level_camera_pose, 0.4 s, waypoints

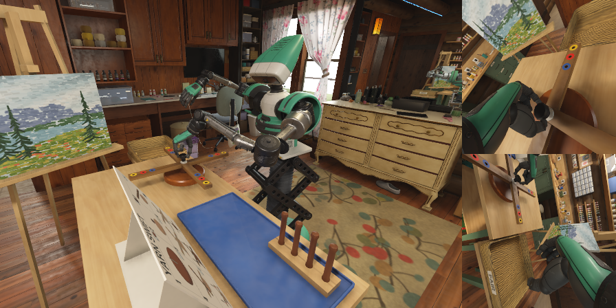R -266 257 1406, -47 87 18, -38 -1 -93, 53, tips 15 13 124, 21 80 126, 4 81 125, -12 81 122, -27 83 109. L -225 420 976, -1 100 -2, 100 0 -8, 19, tips 12 -23 124, 17 -71 125, 7 -45 69, -10 -41 62, -22 -41 56. Base. Camera 536, 0 39 92, 100 -1 0
R434564602453587518462499407053t500500500i500500500m500500500r500500500l500500500 L444605494499600498600500492019t500500500i500500500m500500500r500500500l500500500 B500500500

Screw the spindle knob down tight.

R434564601453586518463499407053t500500499l500499500 L444605494499600499600501492000t492483499i509515498m500500499l500500499
